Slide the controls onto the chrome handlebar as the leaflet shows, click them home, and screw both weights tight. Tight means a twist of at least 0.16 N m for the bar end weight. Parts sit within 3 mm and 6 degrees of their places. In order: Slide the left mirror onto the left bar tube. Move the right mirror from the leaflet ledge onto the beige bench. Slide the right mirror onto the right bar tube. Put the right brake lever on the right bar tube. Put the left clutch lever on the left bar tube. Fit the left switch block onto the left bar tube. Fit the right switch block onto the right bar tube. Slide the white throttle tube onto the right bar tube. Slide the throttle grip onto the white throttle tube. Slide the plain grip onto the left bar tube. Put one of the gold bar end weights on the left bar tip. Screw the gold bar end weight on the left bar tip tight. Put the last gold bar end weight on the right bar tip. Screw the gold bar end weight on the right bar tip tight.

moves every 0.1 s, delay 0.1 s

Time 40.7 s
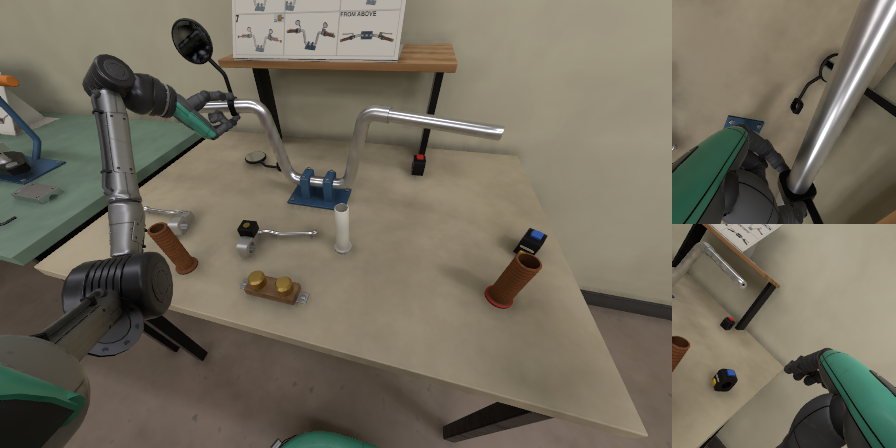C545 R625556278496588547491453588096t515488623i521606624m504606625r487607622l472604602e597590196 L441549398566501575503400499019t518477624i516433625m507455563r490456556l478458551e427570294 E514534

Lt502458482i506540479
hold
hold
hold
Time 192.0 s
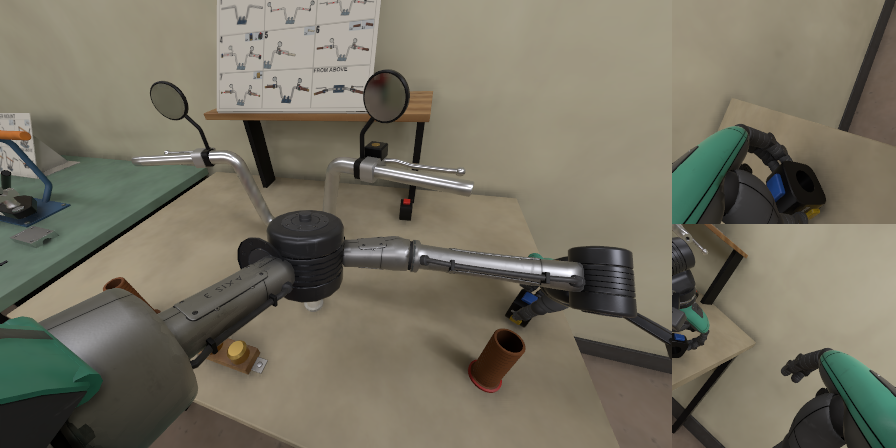C538 R633559252504589546508453588093t515493625i524600625m506601625r490540566l479539560e591525136 L585604315483596520424500435048t515487625i524423625m506424626r490459566l479461560e490552305 E526529

Lt502468493i499515498m500512496l501500497
Lt503466491i499516497m500515495r500500497
Lt503466491i498518496m499517495r500500497l501499497
Lr500500497
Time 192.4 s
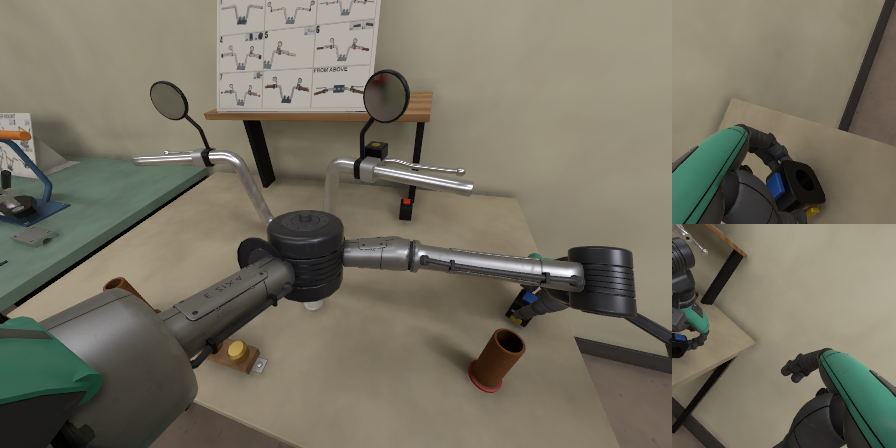C538 R633559252504589546508453588093t515493625i524600625m506601625r490540566l479539560e591525136 L585604315483596520424500435044t515484624i524425626m506424625r490459563l479461556e490552305 E526529

Li498518496r500500497l500500498
Lt503466490r500500497l500500498
hold
L500497500r500499497l500499498
L499486500
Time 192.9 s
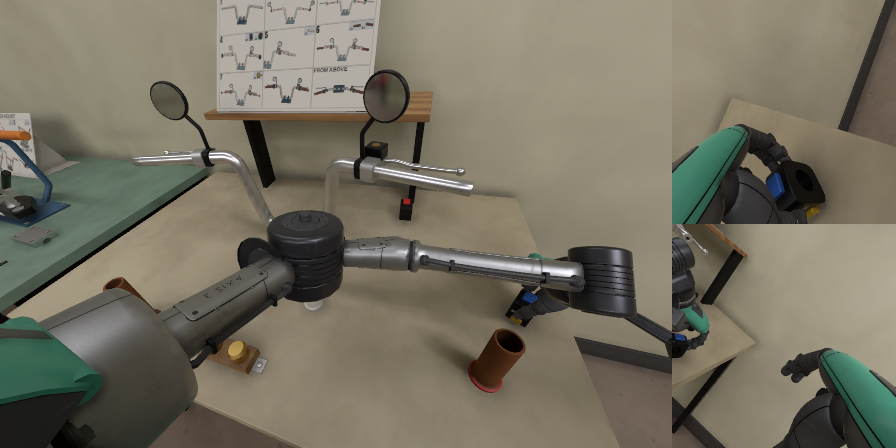C538 R633559252504589546508453588093t515493625i524600625m506601625r490540566l479539560e591525136 L585604315483596520424500435044t515484624i523425625m506425625r490459558l479460553e490552305 E526529

L497471501
L487458504r499499499l500499499e489481511
L477451504499499499500e480479516
L465450501499500499500e470481519
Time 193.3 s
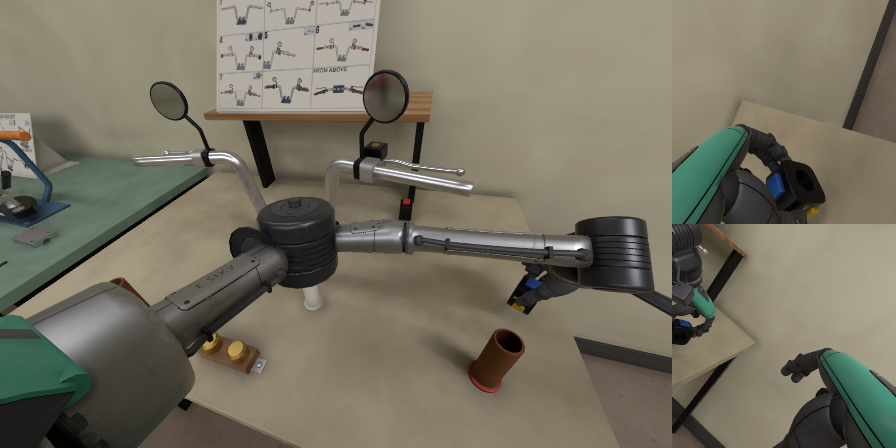C538 R633559252504589546508453588093t515493625i524600625m506601625r490540566l479539560e590525136 L581592316483597520424500434044t515484624i523425625m506425625r490458557l478459552e488548307 E526529

L456454496499501499500r500499499e463485519
L449458493499502499500e457487517
L447462490498503500500e455489514
L447467490498503500500e456491511
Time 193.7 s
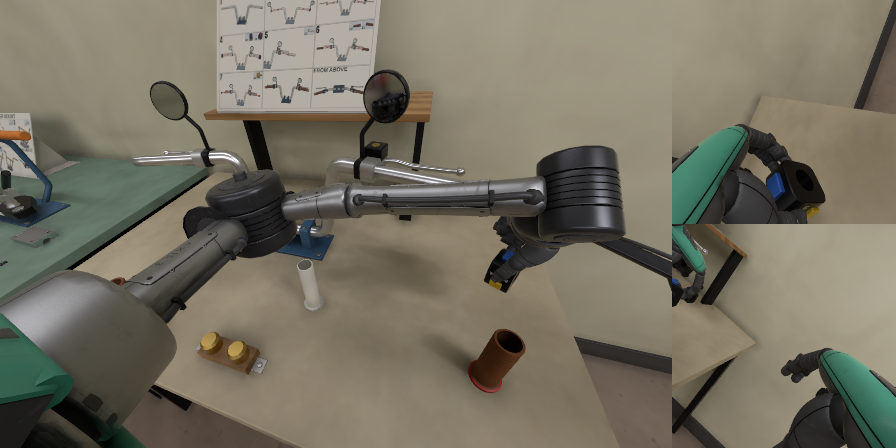C538 R633559252504588546508453588093t515493625i524600625m506601625r490540566l479539560e591525136 L563574315486597519423502436044t515484624i523425625m506425625r490457556l478458551e473542315 E526529

L450472490498502500500e457493508
L458478493498502500500
L469483495
L483491497499501501500
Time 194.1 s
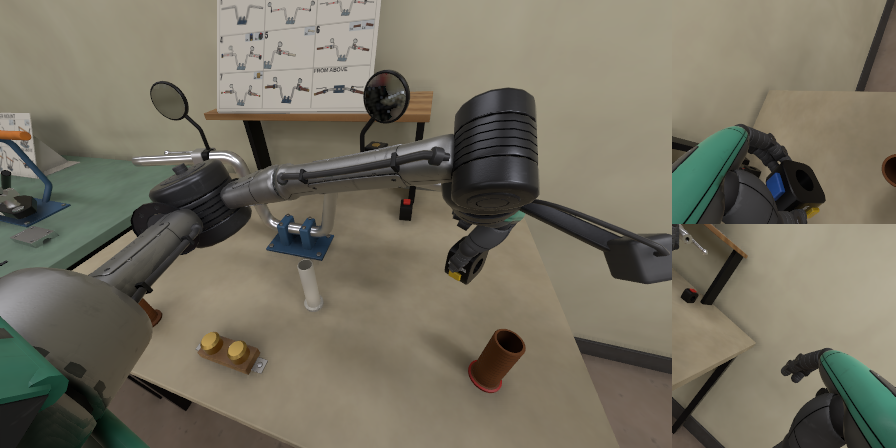C538 R633559252504588546508453588093t515493625i524600625m506601625r490540566l479539560e591525136 L545563311488598517421501439044t515484624i523425625m506425625r490457556l478458551e456539318 E526529

L494497498
hold
hold
hold
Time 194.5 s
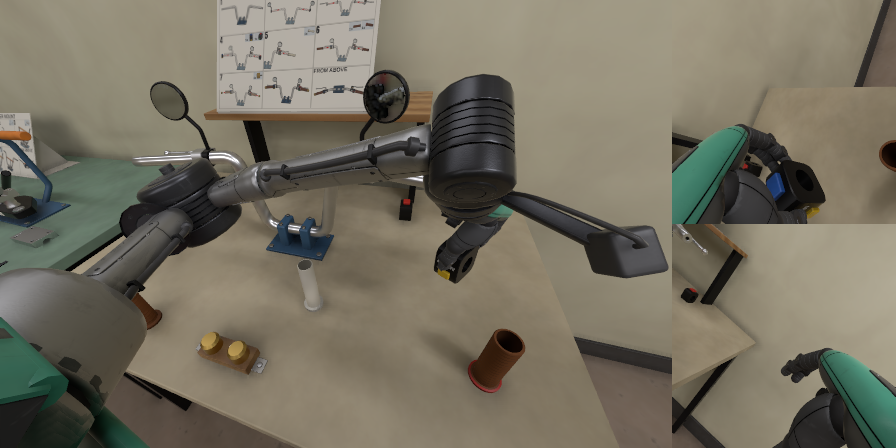C538 R633559252504589546508454588093t515493625i524600625m506601625r490540566l479539560e591525136 L542562311488598517421501439044t515484624i523425625m506425625r490457556l478458551e452538318 E526529

Lt502466491l500500499 B499507506
B496519515
L497499501 B493533526
B491542534
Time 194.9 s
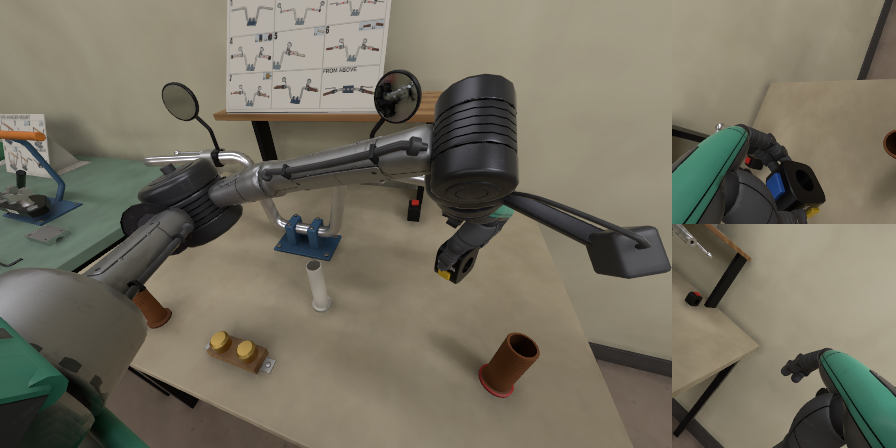C538 R633560252504588546508453588093t515493625i524600625m506601625r490540566l479539560e590525135 L542562311487598517421500439044t515484625i523425625m506425625r490457556l478458551e453538319 E526529

B489548539
B489549539
B490545536
B492537530
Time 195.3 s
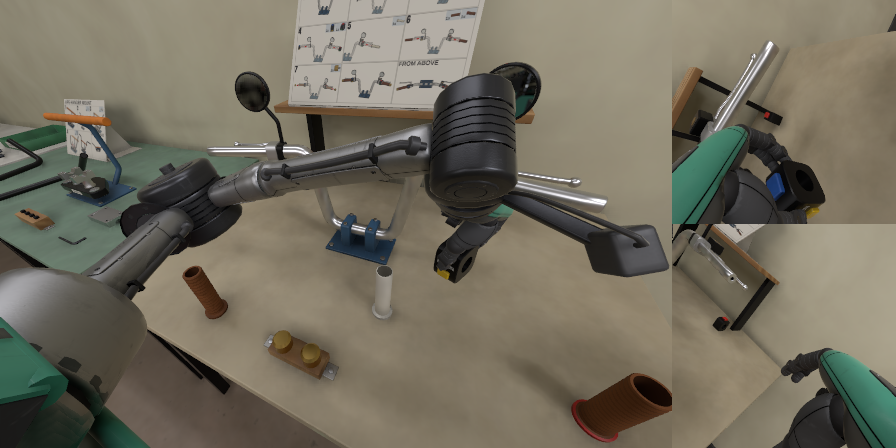C538 R634559252504589546508454588093t515493625i524600625m506601625r490540566l479539560e593525134 L542562311488598517421500439044t515484625i523425625m506425625r490457556l478458551e457538318 E526529

B494525521
B498512510
hold
hold
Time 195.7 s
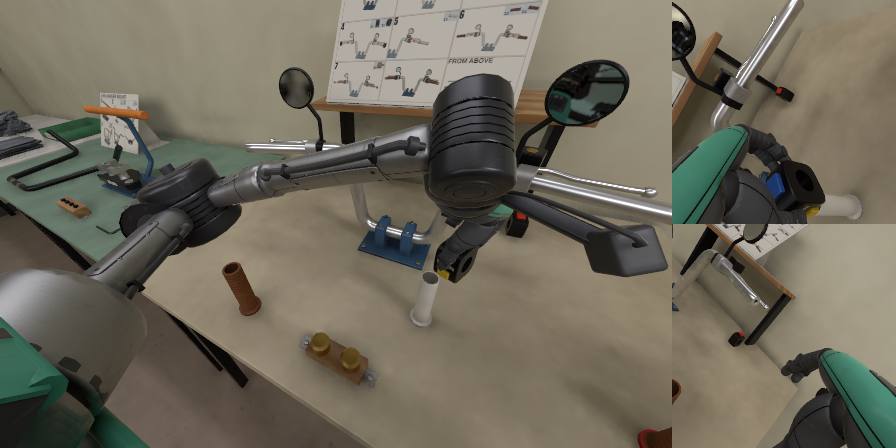C538 R634559252505589546508454588093t515493625i524600625m506601625r490540566l479539560e592525136 L542562311488598517421501439044t515484625i523425625m506425625r490457556l478458551e453538318 E526529

hold
hold
hold
hold
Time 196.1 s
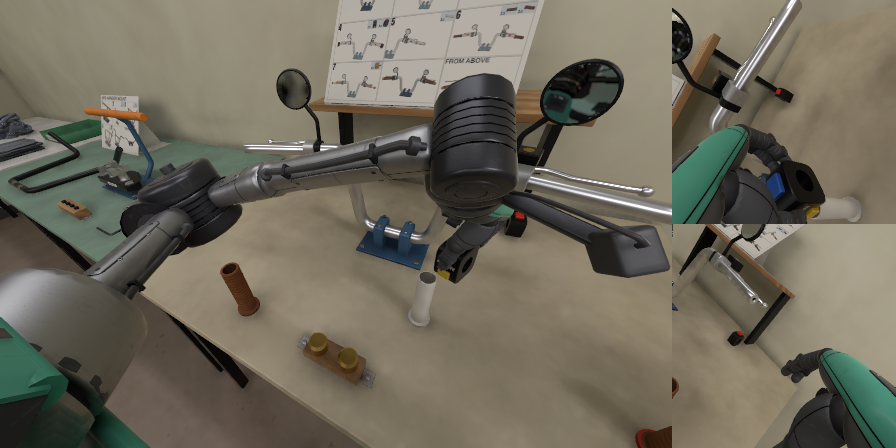C538 R634559252504589546508454588093t515493625i524600625m506601625r490540566l479539560e591525136 L542562311488598517421500439044t515484625i523425625m506425625r490457556l478458551e453538318 E526529

hold
L489493499
L474486498499501500500
L458479498499502499500
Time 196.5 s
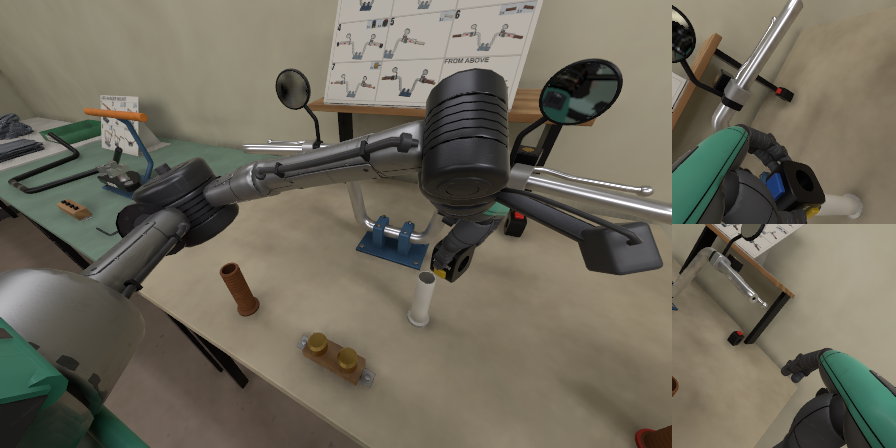C538 R633560252504589546508454588093t515493625i524600625m506601625r490540566l479539560e590525136 L539560310488598517421500439044t515484625i523425625m506425625r490457556l478458551e451538318 E526529

L450476500498502499500
L445473504
L444472509498500500500
L444472514498498500500e442488478
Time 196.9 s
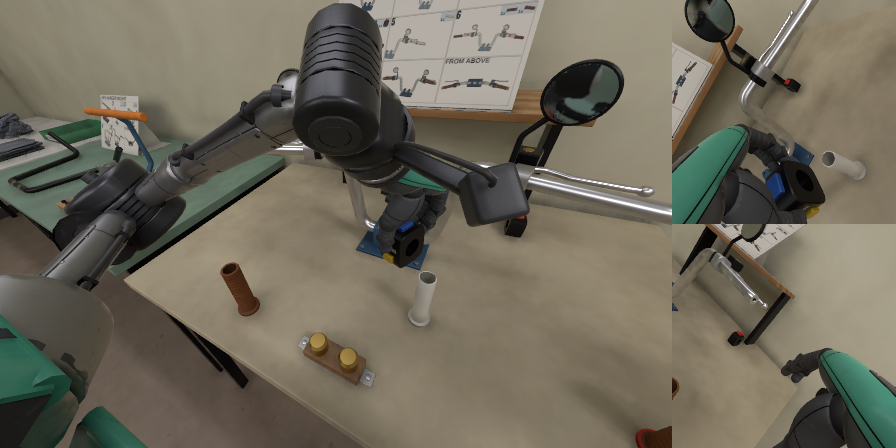C538 R633559252504589546508453588093t515493625i524600625m506601625r490540566l479539560e591525136 L519550311490598515419501441044t515484625i523425625m506425625r490457556l478458551e433536316 E526529

L444473519499497500500e445488473
L445474524499496501500
L447477529499495501500
L449480534499493501500
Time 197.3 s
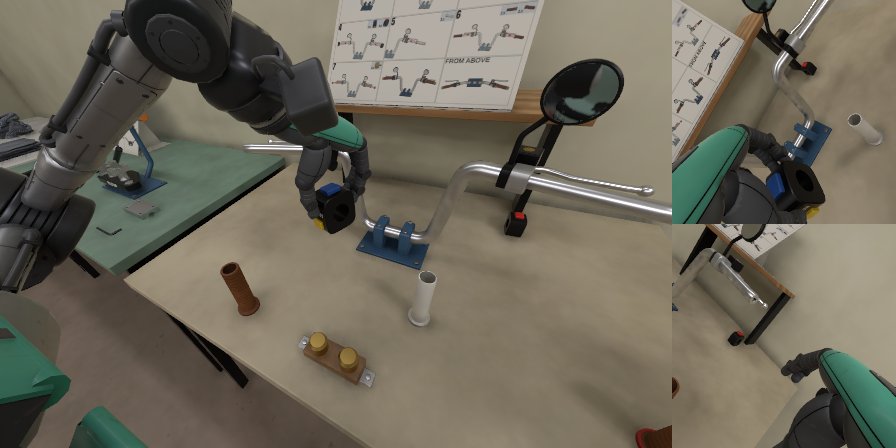C538 R633559252504588546508453588093t515493625i524600625m506601625r490540566l479539560e591525136 L494539321489599513423500437044t515484625i523425625m506425625r490457556l478458551e406532303 E526529

L450483537500491501500
L452487539500491502500
L453489541501491502500
L455492544501490502500
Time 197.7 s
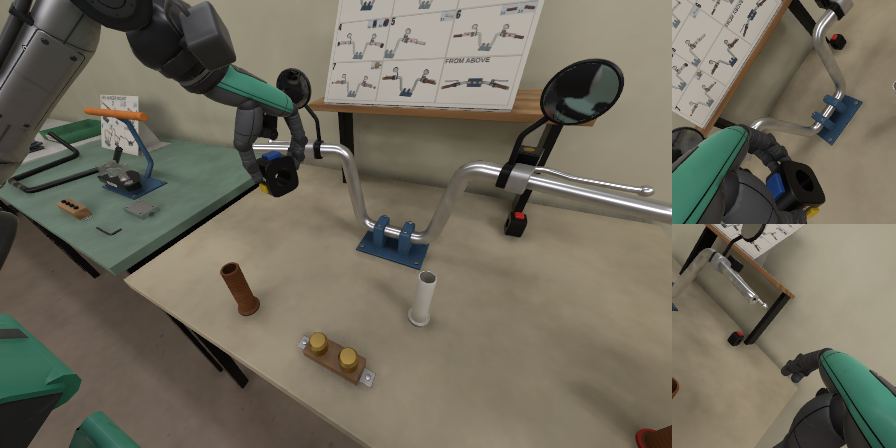C538 R633559252504588546508453588093t515493625i524600625m506601625r490540566l479539560e591525136 L476534335486598512430499429044t515484625i523425625m506425625r490457556l478458551e398531295 E526529

L456494546501490502500
L457497547501490502500
L458499548502490501500
L460502549502489501500
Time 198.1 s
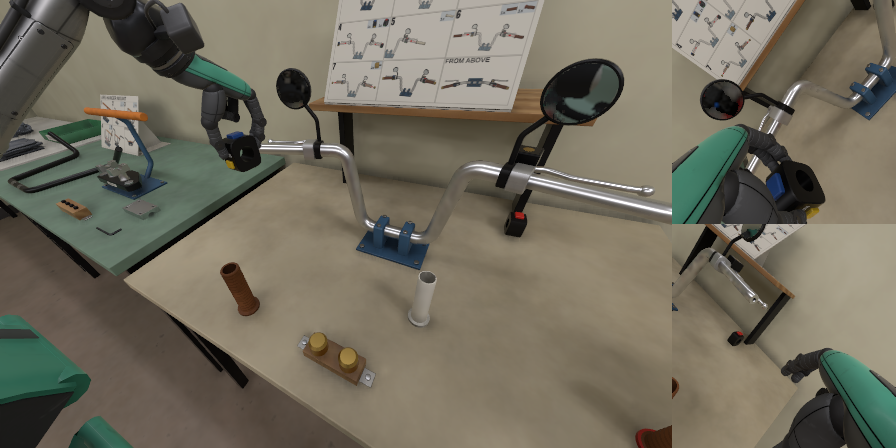C538 R633559252504589546508453588093t515493625i524600625m506601625r490540566l479539560e591525136 L456532357483598510442498418044t515484625i523425625m506425625r490457556l478458551e394530290 E526529

L461504550502489502500
L463506551502490502500e508501510
L464508552502490502500t501466491e511501513
L467510554502489502500e515502516
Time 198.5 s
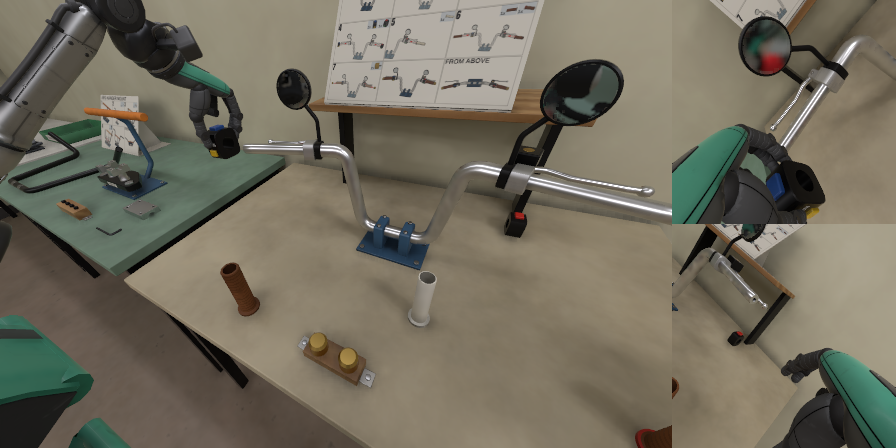C538 R633560252504589546508453588093t515493625i524600625m506601625r490540566l479539560e591525136 L441534375480598509453498412044t515484625i523425625m506425625r490457556l478458551e396532293 E526529

L472515554502489502500
L483519553502489502500
L494523548502490502500
L508522533502492502500t504466490m500517494
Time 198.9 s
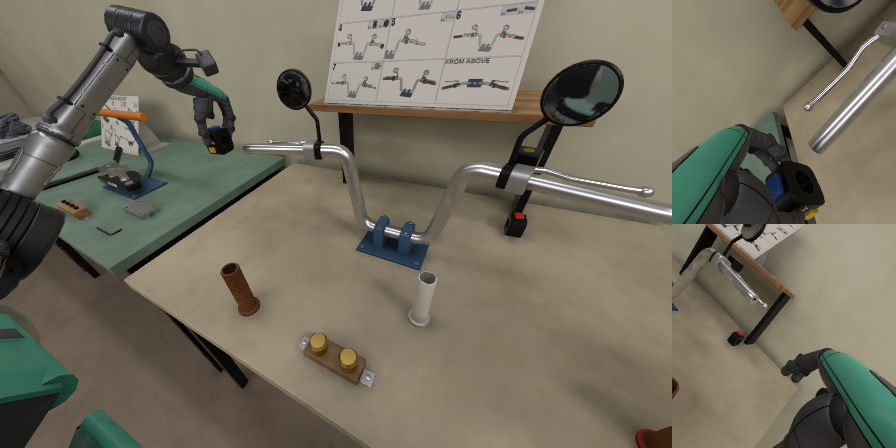C538 R633559252504589546508453588093t515493625i524600625m506601625r490540566l479539560e591525136 L431541396477597506468498405044t513484624i523425625m506425625r490457556l478458551e404532301 E526529

L516518518502495501500
L515510507
hold
hold
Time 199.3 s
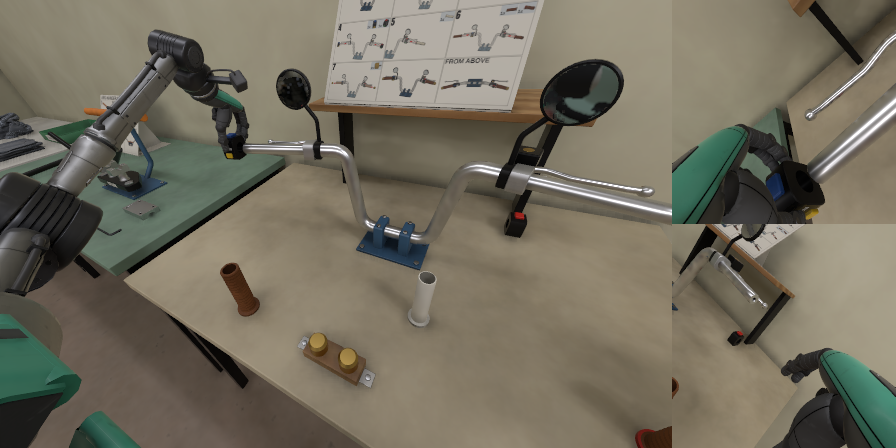C538 R633559252504589546508454588093t515493625i524600625m506601625r490540566l479539560e591525136 L435547403475597506473499404044t514484624i524425625m506425625r490457556l478458551e411534306 E526529

L500499499501500500500
hold
hold
L505501498500499500500
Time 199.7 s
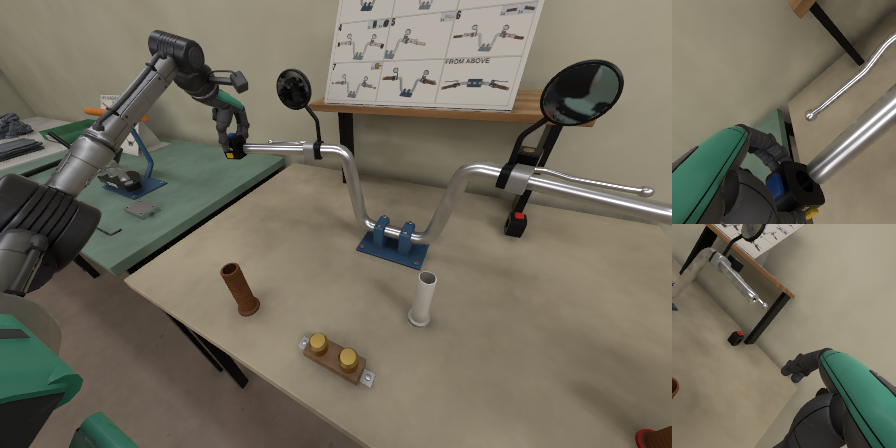C538 R633559252504589546508454588093t515493625i524600625m506601625r490540566l479539560e591525136 L435547403475597507473500404044t514484624i524425625m506425625r490457556l478458551e410534306 E526529

L508502497500499499500
L507501497500499499500
hold
Lt505466491
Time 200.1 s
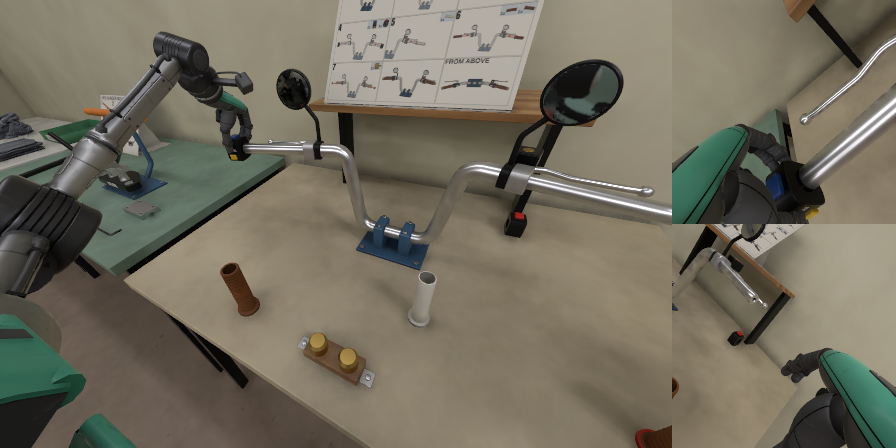C538 R633559252504589546508454588093t515493625i524600625m506601625r490540566l479539560e591525136 L437548402476597507475500403044t514484624i524425625m506425625r490457556l478458551e410535306 E526529

hold
hold
hold
L501499500
L502499500499501500500
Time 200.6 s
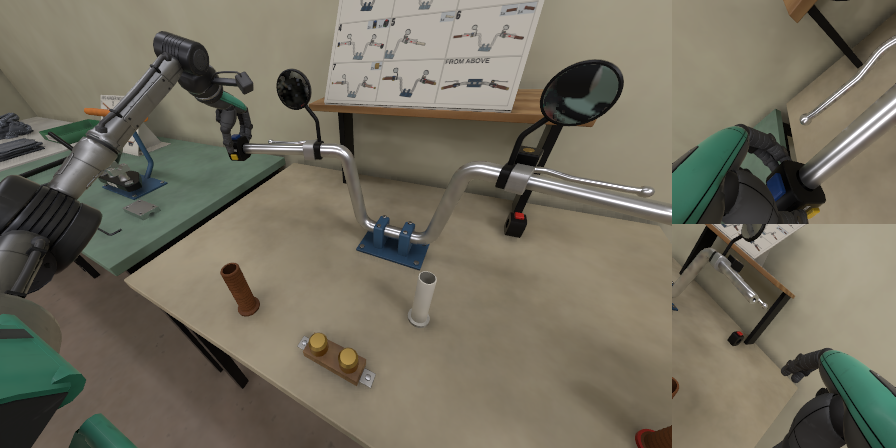C538 R633559252504589546508454588093t515493625i524600625m506601625r490540566l479539560e591525136 L437548402476597507475500403044t516484625i524425625m506425625r490457556l478458551e410535306 E526529

L504499499498502500500
L505499498
L505499498
L505500498
